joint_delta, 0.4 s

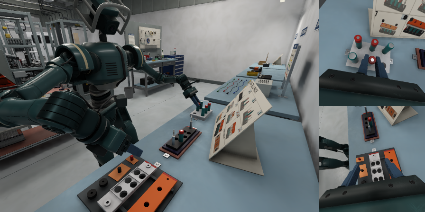R joints 47 66 -34 79 -70 92 -74, 476 -381 159, 10 64 -76, 99 -16 0, 72. L joints 21 52 -27 113 38 -63 -152, 528 285 65, 67 -12 -73, -17 -99 1, 20. Torso joints 424. Base. Camera 714 -645 428, -42 82 -38, 89 46 1

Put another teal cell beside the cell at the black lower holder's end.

R500500500499500501500500 L539488508540509426516491 B500500500
